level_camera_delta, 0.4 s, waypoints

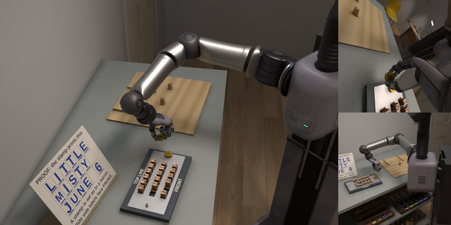R -28 858 998, 0 100 0, 90 0 44, 19, tips 12 23 104, 20 55 106, 5 53 105, -8 36 47. Base. Camera 935, 0 61 80, 100 0 0

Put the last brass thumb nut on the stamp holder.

R492499447500435500485t501513496i499492498m500494498r500500500
